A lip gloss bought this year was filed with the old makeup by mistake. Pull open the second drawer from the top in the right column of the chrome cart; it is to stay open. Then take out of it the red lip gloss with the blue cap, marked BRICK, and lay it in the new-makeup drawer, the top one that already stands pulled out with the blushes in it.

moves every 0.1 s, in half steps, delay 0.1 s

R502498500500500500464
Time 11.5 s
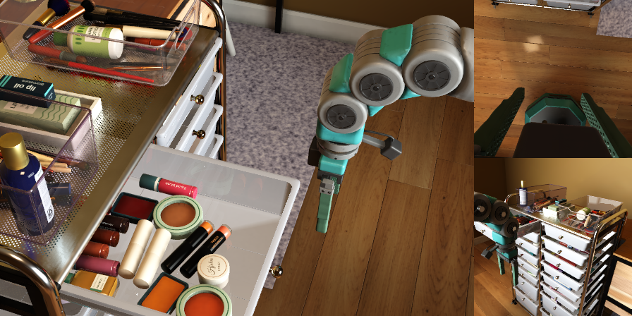C544 R542709432500600500532500595080e601629418

R492496511501500504500
R473494523502500511500
R455490536505500517500
R440488548508500524500
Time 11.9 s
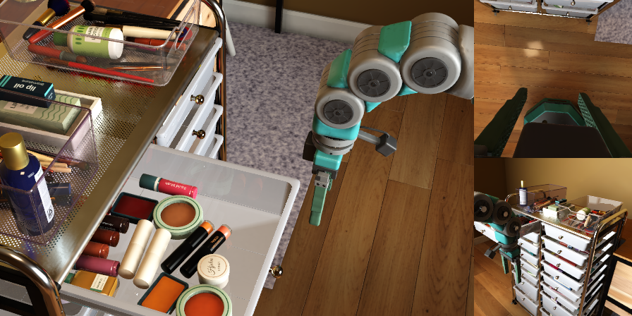C544 R538708435495600501532500595068e600629419

R431486552511500530500
R429484554512500533500
R429482554512502535500
R429484554511502537500
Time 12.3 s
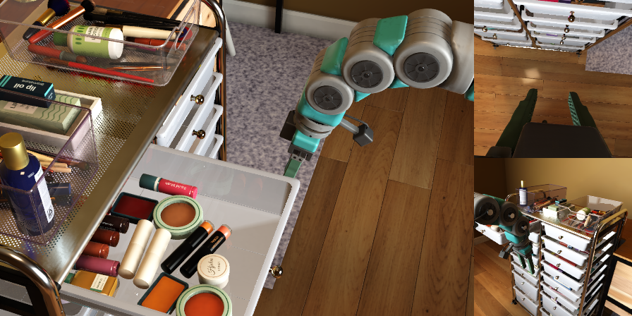C544 R523705447474596509532500595044e599630423

R427484552513500537500
R425484551513500537500
R419484550512500535500
R416484547512500533500
